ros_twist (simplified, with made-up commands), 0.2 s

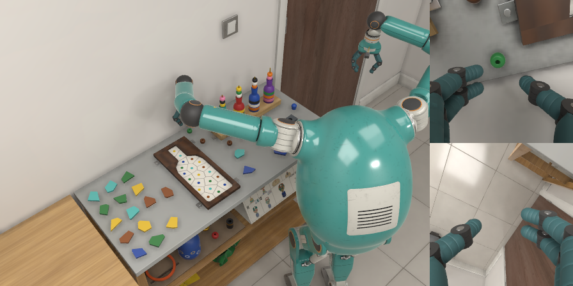R 477 -242 252, 0 0 -100, 48 88 1, 45, tips 0 -32 145, 12 30 146, -12 31 146. L 503 546 69, 10 2 -99, -21 98 0, 41, tips 0 30 145, 12 -29 146, -12 -29 147. Base. Camera -985 605 1434, 69 -8 -71, -16 -99 -4

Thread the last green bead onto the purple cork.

right_twist: {linear: {x: 0.000, y: 0.000, z: 0.000}, angular: {x: 0.00, y: 0.00, z: 0.00}}
right_gripper: {position: 0.046}
right_thumb: {thumb_x: 0.000, thumb_y: 0.000, thumb_z: 0.000}
right_index: {index_x: 0.000, index_y: 0.000, index_z: 0.000}
right_middle: {middle_x: 0.000, middle_y: 0.000, middle_z: 0.000}
left_twist: {linear: {x: -0.001, y: -0.001, z: -0.104}, angular: {x: 0.00, y: 0.00, z: 0.00}}
left_gripper: {position: 0.042}
left_thumb: {thumb_x: 0.000, thumb_y: 0.000, thumb_z: 0.000}
left_index: {index_x: 0.000, index_y: 0.000, index_z: 0.000}
left_middle: {middle_x: 0.000, middle_y: 0.000, middle_z: 0.000}
cmd_vel: {linear: {x: 0.000, y: 0.000}, angular: {z: 0.00}}
